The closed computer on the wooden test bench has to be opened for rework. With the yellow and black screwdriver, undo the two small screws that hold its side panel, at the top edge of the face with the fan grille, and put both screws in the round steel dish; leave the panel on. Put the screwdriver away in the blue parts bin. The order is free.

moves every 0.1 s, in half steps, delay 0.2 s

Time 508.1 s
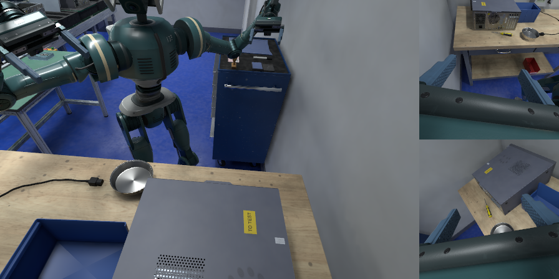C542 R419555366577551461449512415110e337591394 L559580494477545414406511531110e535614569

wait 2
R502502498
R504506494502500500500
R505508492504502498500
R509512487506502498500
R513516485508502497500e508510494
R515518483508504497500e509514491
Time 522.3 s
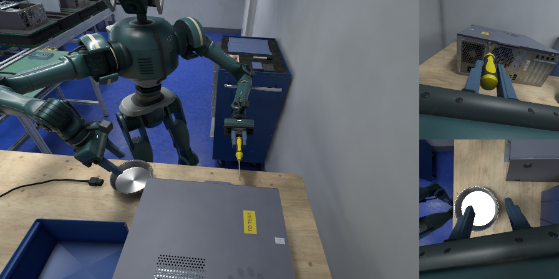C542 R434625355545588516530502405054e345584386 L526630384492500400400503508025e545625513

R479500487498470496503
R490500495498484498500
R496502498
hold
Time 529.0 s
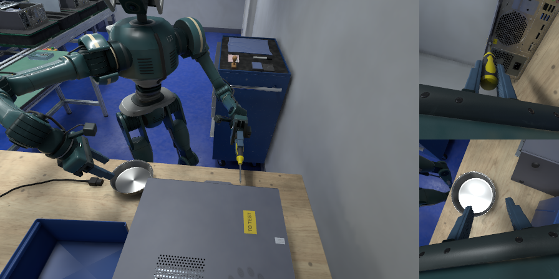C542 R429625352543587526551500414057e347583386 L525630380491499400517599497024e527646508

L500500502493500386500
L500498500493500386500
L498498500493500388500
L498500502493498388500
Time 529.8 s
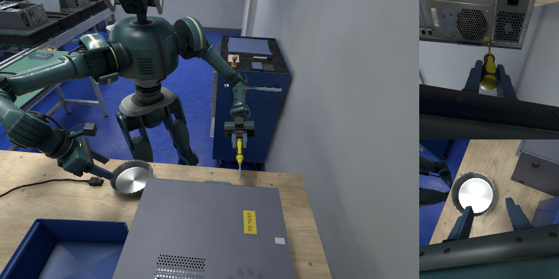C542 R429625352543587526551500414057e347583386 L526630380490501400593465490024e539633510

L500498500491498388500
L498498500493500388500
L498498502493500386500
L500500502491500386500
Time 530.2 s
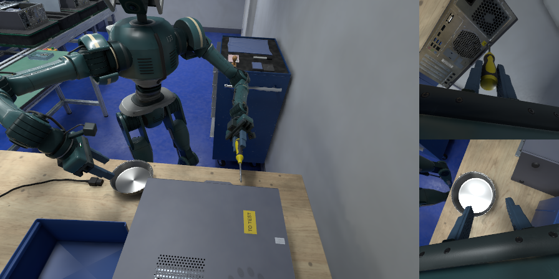C542 R429625352543587526551500414057e347583386 L526630381491502400533406496024e542630510

L500500502491500388500
L500500502491500388500
L500500500491500386500
L500500500491500386500
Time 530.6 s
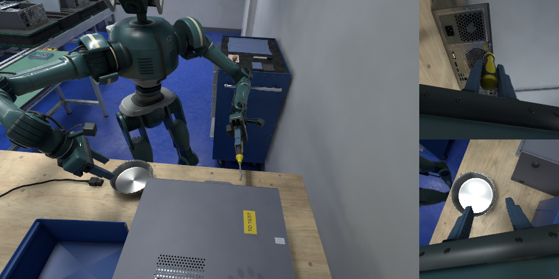C542 R429625352543587526551500414057e347583386 L526630381493502400448414502024e544626510

L500500502491498388500
L498500502491500396500
L498498500496500436500
L502498500499500478500
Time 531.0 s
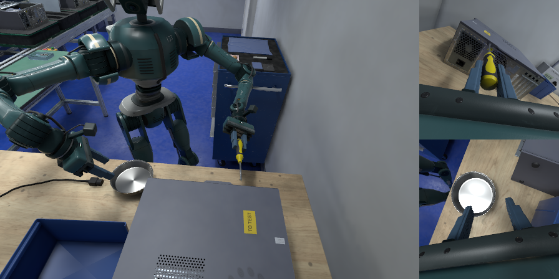C542 R429625352543587526551500414057e347583386 L526630382494500400401484506024e547620509

L500500500
hold
hold
L498500494502500500500
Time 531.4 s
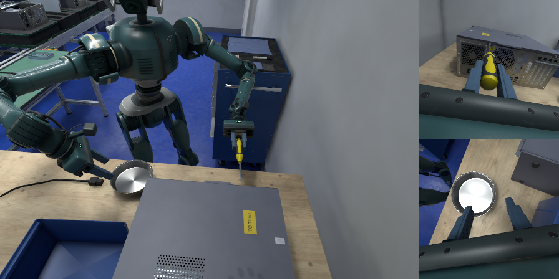C542 R429625352543587526551500414057e347583386 L526630382493500400400504507024e548619508

L497500488504500500500
L499500488
L499500492
L500500494
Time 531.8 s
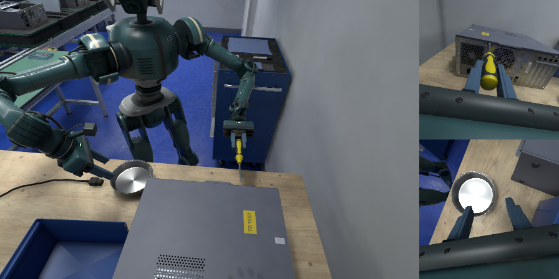C542 R429625352543587526551500414057e347583386 L525630380493502400400504507024e548617506

L500498494
L500498494
L500500494
L499500492
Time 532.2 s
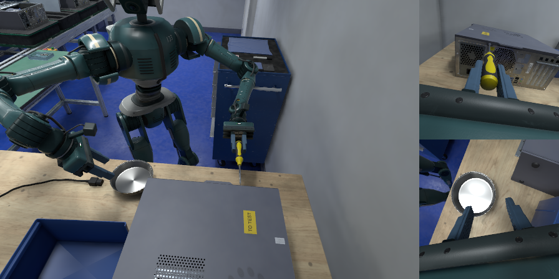C542 R429625352543587526551500414057e347583386 L525630378493502400400504507024e548617505

L499500490
hold
hold
L500500494500500500500
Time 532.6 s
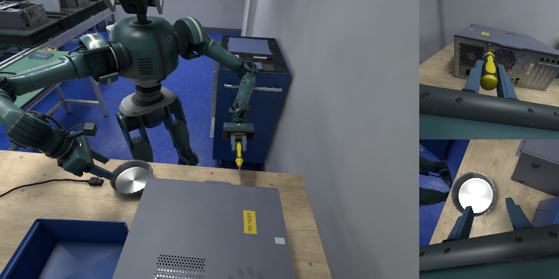C542 R429625352543587526551500414057e347583386 L525630377493502400400504507024e548617504

hold
hold
L498500494503500550500
L498498494508500598500
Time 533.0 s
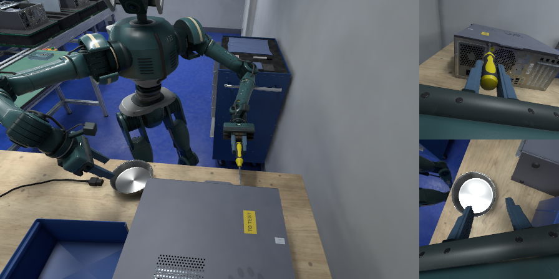C542 R429625352543587526551500414057e347583386 L525630377493502400400504507024e547617504

L498498494509500614500
L500498494507500616500
L500500496507500616500
L498498496507500616500
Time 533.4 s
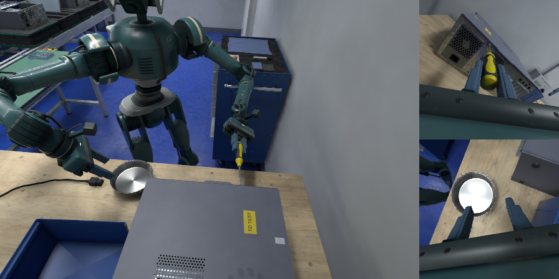C542 R429625352543587526551500414057e347583386 L525630377491502400428431505024e544624505

L498498496507500616500
L500496496507500616500
L500496496507500616500
L500496496507500616500
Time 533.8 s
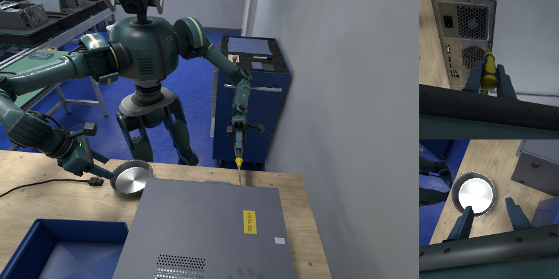C542 R429625352543587526551500414057e347583386 L525630377490501401518402497024e542629506

L500496496507500616500
L500496496505500616500
L500496496505500616500
L500496496505500616500
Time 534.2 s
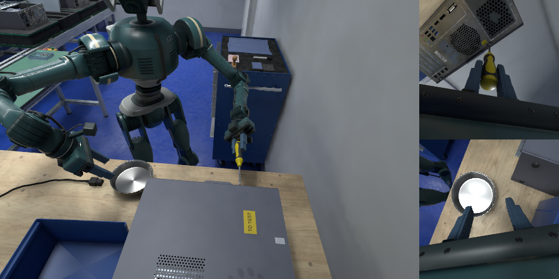C542 R429625352543587526551500414057e347583386 L525630377490500401581442492024e539633506

L500496496507500616500
L500496496507500616500
L500498496505500616500
L500498496506500618500
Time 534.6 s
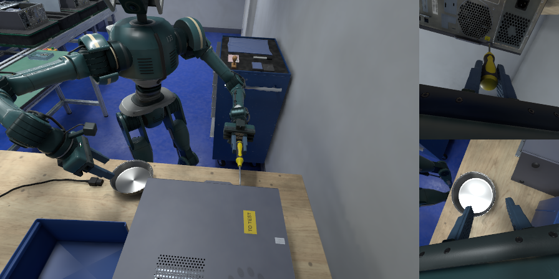C542 R429625352543587526551500414057e347583386 L525630377491499400596526491024e534638506

L500498496506500618500
L498498496505500616500e443542488
L498500496505500616500
L498498496505500616500
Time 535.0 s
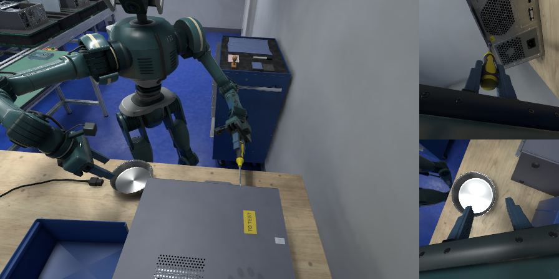C542 R429625352543587526551500414057e347583386 L525630377493499400541591497024e524647505

L498498496505500616500
L498498496505498616500
L496500496505498616500
L498500496505500616500e432512466
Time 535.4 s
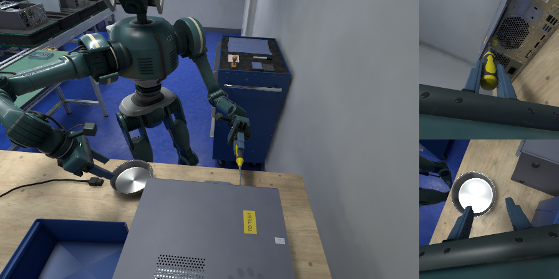C542 R429625352543587526551500414057e347583386 L525630377494501400457590504024e507654499

L498498496505500616500
L498498496505500616500e444500468
L498498496505498616500e465498478
L498498498505498608500e487498491
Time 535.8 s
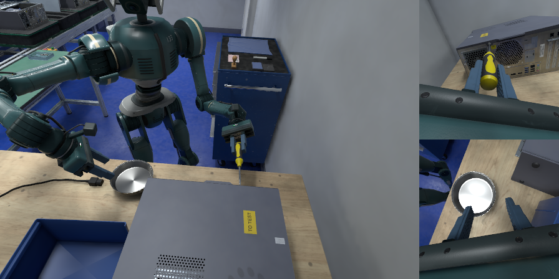C542 R429625352543587526551500414057e347583386 L525630377492502400403524508024e494656492

L500498506504498568500
R500500500 L501498514502500524500
L501498512
L500498506
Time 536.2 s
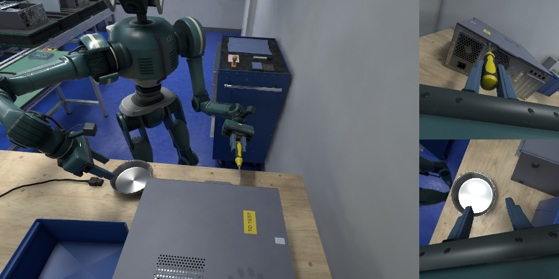C542 R429625352543587526551500414057e347583386 L524629379492503400404472507024e491656492

L500500502
hold
L500500500499500492500
L502500500495500452500
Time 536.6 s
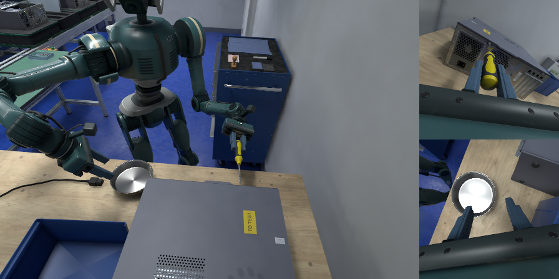C542 R429625352543587526551500414057e347583386 L524629379492502400404472507024e491656492

L502498500492500408500
L502498502493500388500e565498540
L500498504493500386500
L500500502491500386500
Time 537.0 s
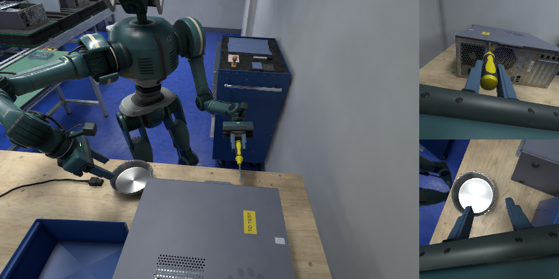C542 R429625352543587526551500414057e347583386 L525629380493502400409541507024e500656498

L500500502491500386500
L502498502493500386500
L502498502493500386500e576464527
L500498502491500386500
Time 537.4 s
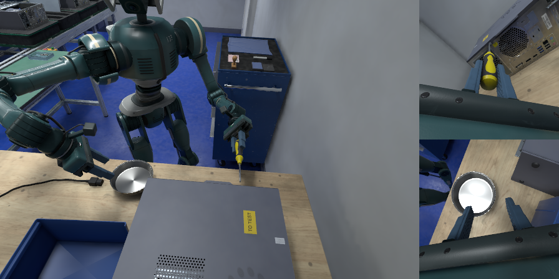C542 R429625352543587526551500414057e347583386 L525629380494500400462593502024e515652505

L500500502491500386500
L500500502493498386500
L500498502493498386500
L498496500493500386500
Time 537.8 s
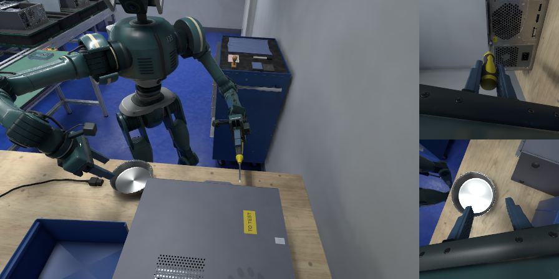C542 R429625352543587526551500414057e347583386 L525630380493498400547588495024e529644509

L500498500493500386500
L500500502493500388500
L500500502493500388500
L500500502491500388500
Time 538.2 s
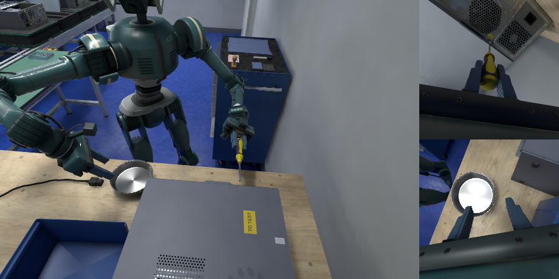C542 R429625352543587526551500414057e347583386 L525630381491498400598519491024e536637510

L500500502491500388500
L500500502491498388500
L500500502493498386500
L498500500493500386500
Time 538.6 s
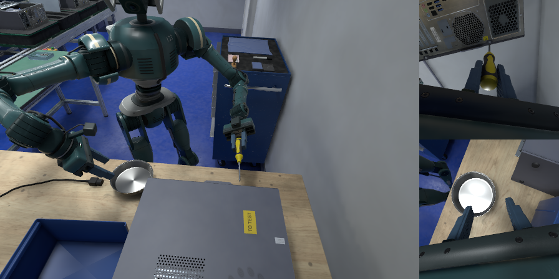C542 R429625352543587526551500414057e347583386 L525630381490499401577437493024e540632510

L500500500491500388500
L500500502491500388500
L500500502491500388500
L500500502491500386500
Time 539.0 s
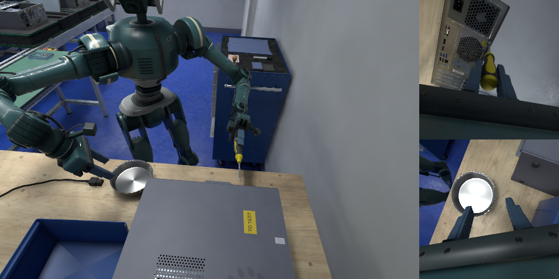C542 R429625352543587526551500414057e347583386 L525630381490501401501400499024e543627510

L500502500491498386500
L500500500491498388500
L500500502491500388500e523450490
L500500502493500386500
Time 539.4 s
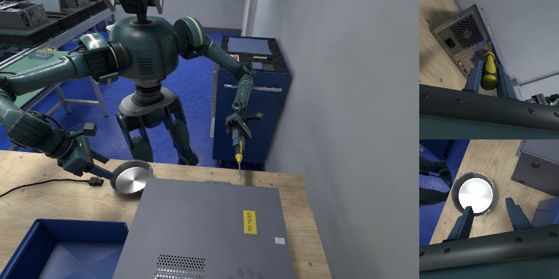C542 R429625352543587526551500414057e347583386 L525630382491502400424435505024e547621509

L500498500493500394500
L500498500496500436500
L500500500499500480500
hold
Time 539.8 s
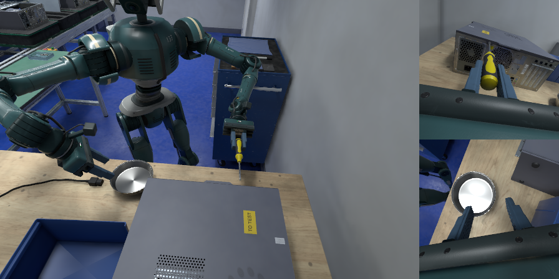C542 R429625352543587526551500414057e347583386 L525630382493502400400502507024e551610506

hold
L500502494500502500500
L499502488
L499500488502500500500
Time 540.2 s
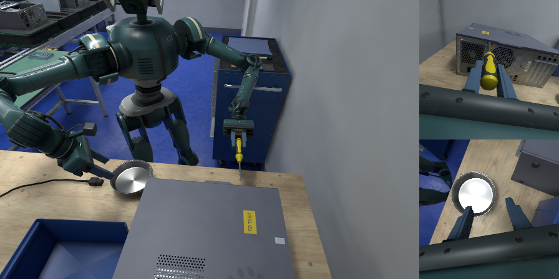C542 R429625352543587526551500414057e347583386 L525630381492502400400503508024e551610506

L501498490
L499500490
L497500488
L499500488
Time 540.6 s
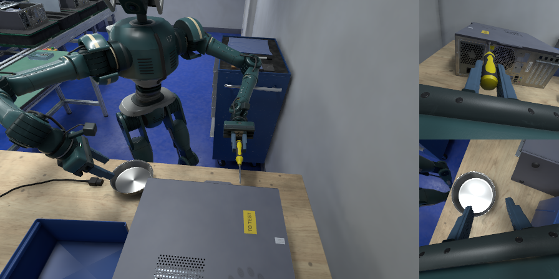C542 R429625352543587526551500414057e347583386 L525630379492503400400503508024e550610504

L501500490
L500500494
hold
hold
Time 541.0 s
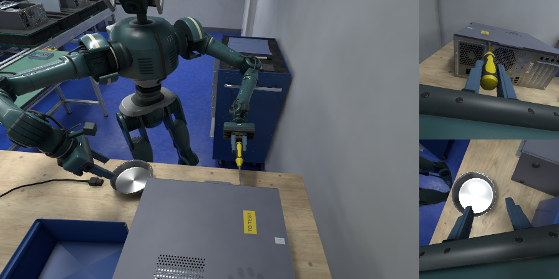C542 R429625352543587526551500414057e347583386 L525630378492503400400503508024e550610502

L498500494503500548500
L498500494506500598500
L498500494509500614500
L498498496509500616500
L498500496507500616500
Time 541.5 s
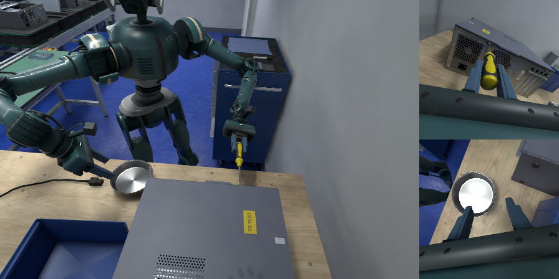C542 R429625352543587526551500414057e347583386 L525630377490503400410458508024e547619505

L500500496507500616500
L500498496509500616500
L500498496509500616500
L500498496507500616500
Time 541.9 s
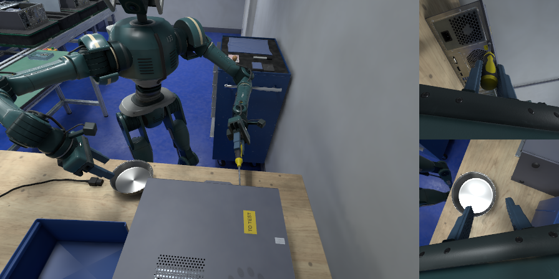C542 R429625352543587526551500414057e347583386 L525630377489501401475403502024e543627506

L500498496507500616500
L500496496509500616500
L500496496509500616500
L500498496507500616500
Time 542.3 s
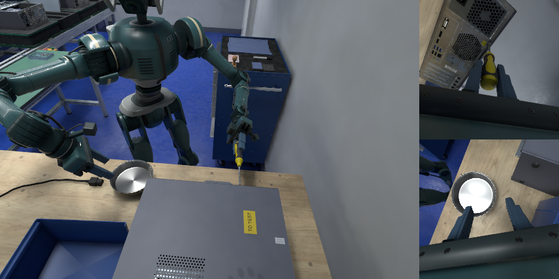C542 R429625352543587526551500414057e347583386 L525630377489498401558419495024e540632507

L502498496507500616500
L502498496507500616500
L500498496507500616500
L500498496507500616500
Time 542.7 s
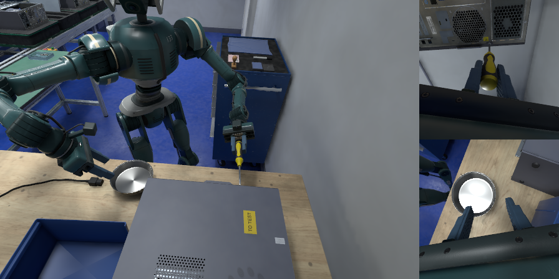C542 R429625352543587526551500414057e347583386 L525630377491498400599493491024e536636507

L502498496507500616500
L502500496507500616500
L500500496508498618500
L500500496508498618500
